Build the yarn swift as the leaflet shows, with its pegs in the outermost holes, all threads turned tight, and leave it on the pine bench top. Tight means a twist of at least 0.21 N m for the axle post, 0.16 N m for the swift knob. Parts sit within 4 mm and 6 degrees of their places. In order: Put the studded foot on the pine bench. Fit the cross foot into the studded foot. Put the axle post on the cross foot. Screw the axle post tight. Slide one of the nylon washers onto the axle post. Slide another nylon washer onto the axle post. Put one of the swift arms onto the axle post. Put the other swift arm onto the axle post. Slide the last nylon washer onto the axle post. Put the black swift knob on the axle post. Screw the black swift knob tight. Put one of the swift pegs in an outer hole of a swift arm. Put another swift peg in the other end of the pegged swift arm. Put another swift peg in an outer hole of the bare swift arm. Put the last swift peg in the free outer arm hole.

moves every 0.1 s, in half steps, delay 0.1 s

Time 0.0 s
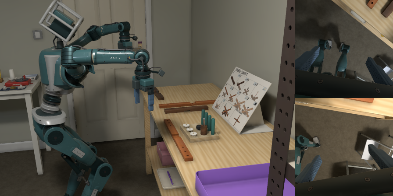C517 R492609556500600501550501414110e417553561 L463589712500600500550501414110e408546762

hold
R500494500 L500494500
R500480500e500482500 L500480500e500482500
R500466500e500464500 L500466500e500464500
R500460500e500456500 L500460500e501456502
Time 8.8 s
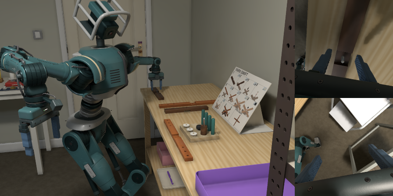C517 R420600451500600501464501407110e377545513 L512659789500600500598500519056e450592748

L500532500
L500522500
hold
L500504500
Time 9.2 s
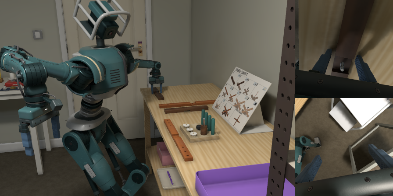C517 R420600451500600501464501407110e377545513 L512666789500600500598500518056e451594748

hold
hold
L500502500500500500460
L500502500500500500460
L502500499502500499460
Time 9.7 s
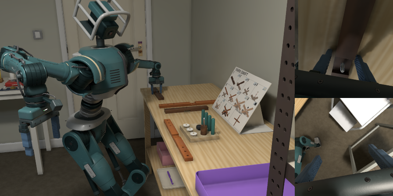C517 R420600451500600501465501407110e377545513 L512666789500600500598500518049e452594748

L502500499500500500460
L500500500500500500490
L500500500500500500490
L500500500500500500490
hold
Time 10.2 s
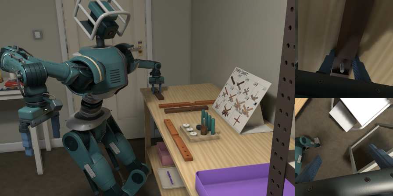C517 R420600451500600501464501407110e377545513 L512666789500600500598500518040e452594748

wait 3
L500496500
L500492500
L500486500
L500478500
L504462498
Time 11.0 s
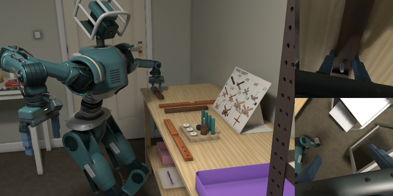C517 R420600451500600500464501407110e377545513 L512665789499600500598500518040e451594748

L512448493499496498500e496494500
L545454474499478498500
L578474454500460500500
L599492443501450502500
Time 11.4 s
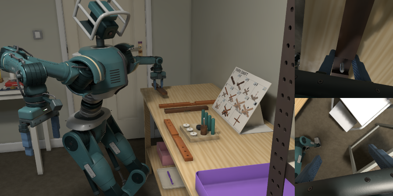C517 R419600451500600500464501407110e377545513 L518656785501600500596500528040e452592748

L602500441500448500500
L601504442499448498500
L602506441499448498500e584490501
L602508441500448500500
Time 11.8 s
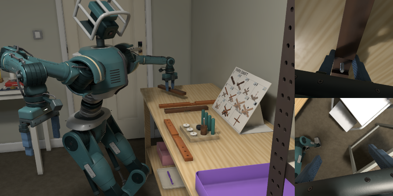C517 R420600451500600500464501407110e377545513 L539656773500600500579500561040e466590750

L595512445500450500500e594458493
L564526464499466498500e573454493
L531538481e548468493
L505530497
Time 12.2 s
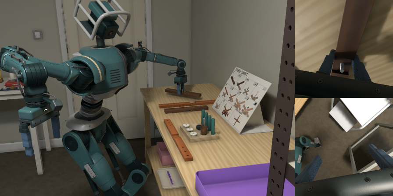C517 R420601451500600501465501407110e377545513 L555661763499600500558500581040e485583748

hold
L498500501500500500500
hold
hold
L500502500
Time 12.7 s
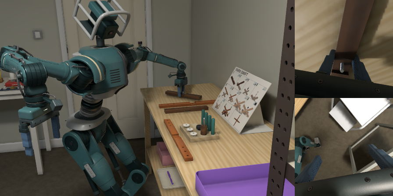C517 R420600451500600501464501407110e377545513 L556663763500600500558500582040e487582748

L498504501
L498508501
L498510501e504492500
L500510500e511488499
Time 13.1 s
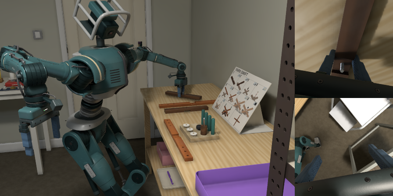C517 R420600451500600501464501407110e377545513 L555664764500600500558500582040e487581748

L500510500
L502508499
L500510500
L500500500
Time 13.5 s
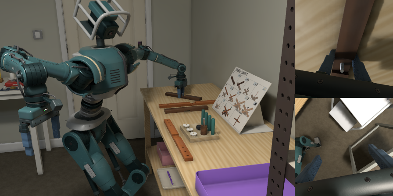C517 R420600451500600501465501407110e377545513 L555666764500600500558500581040e489580747

hold
hold
hold
hold
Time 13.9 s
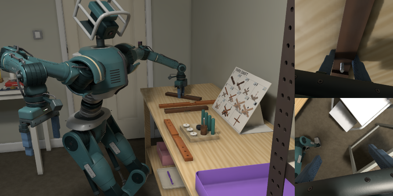C517 R420600451500600501464501407110e377545513 L555666764500600500558500582040e489580747

hold
L498500501500500500518
hold
hold
hold
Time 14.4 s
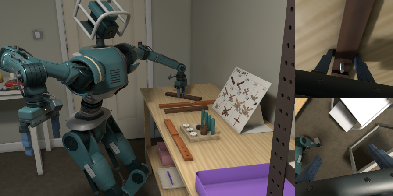C517 R420600451500600501464501407110e377545513 L555666764499600500558500582055e489580747

hold
hold
L500492500
L500484500
L500476500
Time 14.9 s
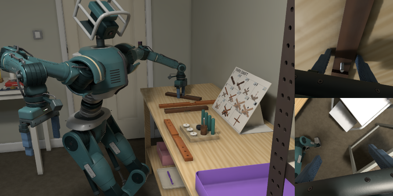C517 R420600451500600501464501407110e377545513 L555665764500600500558500582058e489580748

L501468497500502500510
L502458487500510500500
L505456475500524500500
L510468443500556500500
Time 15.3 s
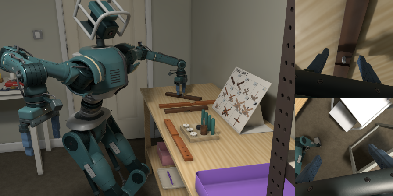C517 R420600451500600500464501407110e377545513 L556658762500600500562500579068e486580748

L514482411500586500500
L518490393500602500500
L517490391500604500500
L517492391500606500500
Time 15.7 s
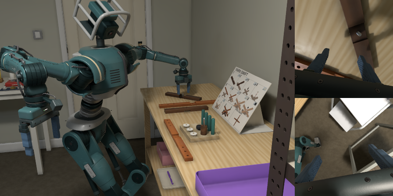C517 R420600451500600500464501407110e377545513 L558654744500600500596500529068e485580749

L518492393500604500500
L520492392500604500500
L519490390500604500500
L517492391500604500500
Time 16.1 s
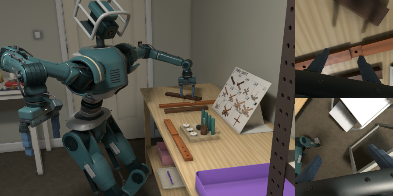C517 R420600451500600500464501407110e377545513 L562652721500600500590500455068e492578746

L516492394500604500500
L517498396500606500500
Re500500500 L516506406500598500500e561486466
L510526438500562500500
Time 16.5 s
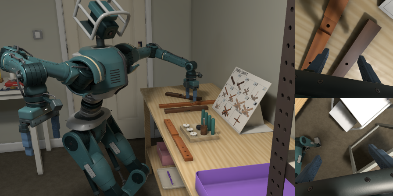C517 R420600451500600500464501407110e377545513 L565652700500600500535500406068e504576741

L507540471500524500500
L501534493
L499514498
L500500500
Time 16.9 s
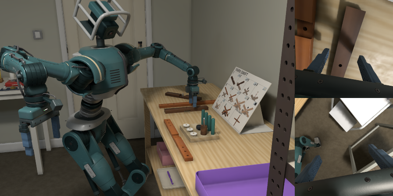C517 R420600451500600500465501407110e377545513 L566658694500600501517501401068e511575736

hold
hold
hold
L493514499498502501488
L485530497498504501500
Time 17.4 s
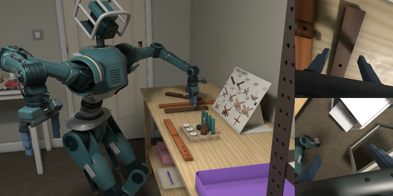C517 R420600451500600501464501407110e377545513 L566658694500600500517500402067e511575736

L486542499500504500500
L495540498
L500526500
L500510500
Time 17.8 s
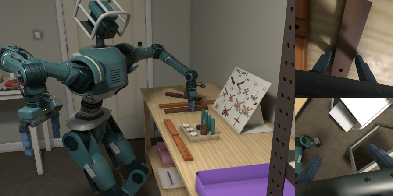C517 R420600451500600501464501407110e377545513 L564666693500600500515500401056e512576736

hold
hold
L500500500500500500460
L500500500500500500460
L500500500500500500460
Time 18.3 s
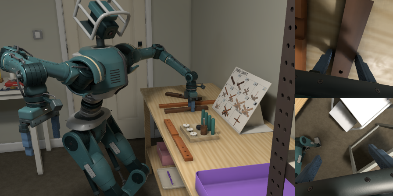C517 R420600451500600501464501407110e377545513 L564666693500600500515500401050e512576736

L500500500500500500460
L500500500500500500490
L500500500500500500490
L500500500500500500490
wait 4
L500496500
L500492500
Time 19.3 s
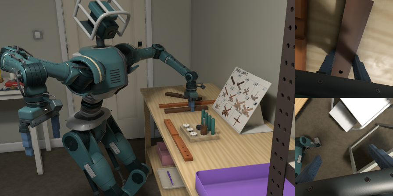C517 R420600451500600501464501407110e377545513 L564666693500600500515500401039e512576736

L500486500
L500478500
L500460504
L499444516500498500500
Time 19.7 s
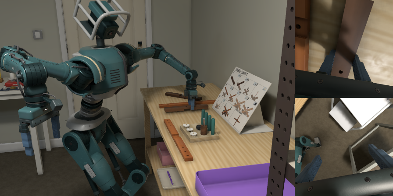C517 R420600451500600501464501407110e377545513 L564663693500600500515500401039e511576736

L496448556500484500500
L492464597501470502500
L492480622499464503500
L494488625500464500500
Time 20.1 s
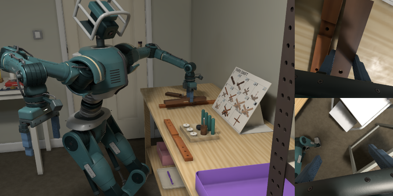C517 R420600451500600501464501407110e377545513 L563653707500600500529500404039e502576742

L490492627500464500500
L490492627500464500500
L490492627500464500500e463510511
L492492626503464501500e473512505
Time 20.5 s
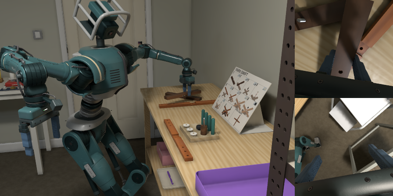C517 R420600451500600501464501407110e377545513 L562652734500600499553499415039e491577747

L491490625503466501500
L493490624500466500500
L492496626500464500500
L493500619500464500500
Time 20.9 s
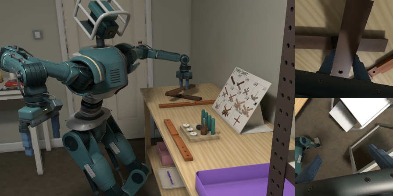C517 R420600451500600501464501407110e377545513 L560650760500600499572500431039e488579748

L496520579502476499500
L499536537
L502528508
L501510502
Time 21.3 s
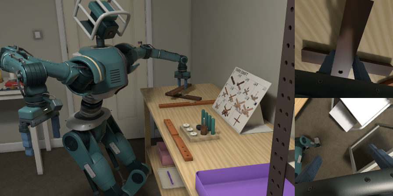C517 R420600451500600501464501407110e377545513 L560655774500600500581500442039e493578746

L500500500
hold
L501500497
L507502487
L513506477
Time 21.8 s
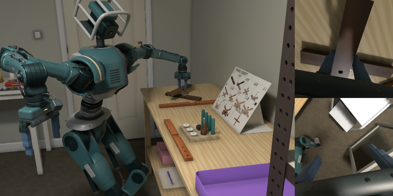C517 R420600451500600500465501407110e377545513 L560655774500600500581500442039e493578746

L517510473
L516514475
L513514482
L508512489
